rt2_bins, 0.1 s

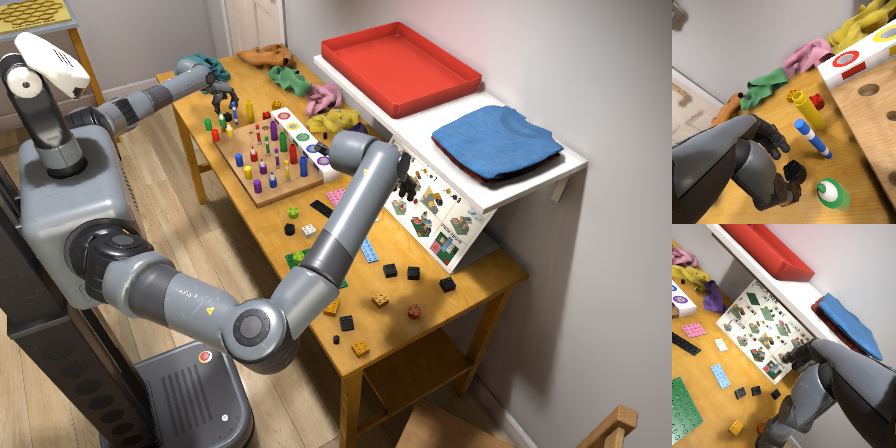R 602 -197 339, -1 1 -100, 95 30 0, 96, tips 17 -13 122, 29 106 123, 6 107 125, -18 107 121. L 499 744 44, -1 0 -100, -91 -41 0, 44, tips 17 -16 123, 26 -77 124, 6 -77 124, -13 -40 66. Base. Camera 194 -824 1045, 30 62 -72, 90 -43 1

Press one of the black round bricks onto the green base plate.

0 128 128 128 128 128 128 0 128 128 128 128 128 128 128 128 128 128 128 128 128 128 123 128 128 127 138 128 128 128 128 128 128 128 128 128 128 128 128 128 128 128
